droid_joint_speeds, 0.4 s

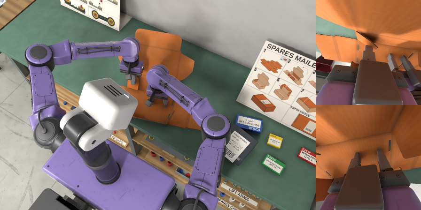R joints 87 -6 79 66 -61 -94 84, 482 114 15, 0 0 -100, 29 -96 0, 50. L joints 105 54 65 100 -50 -94 87, 495 258 62, -10 -3 -100, 29 -96 0, 0. Torso joints 673. Base. Camera -56 -247 1131, 41 28 -87, 52 -85 -3

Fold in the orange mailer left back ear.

[0.00, 0.00, 0.00, 0.00, 0.00, 0.00, 0.00, 0.47, 0.06, 0.51, 0.03, 0.29, -0.03, 0.13, -0.24, 1.00, 0.000, 0.000, 0.000, 0.000]
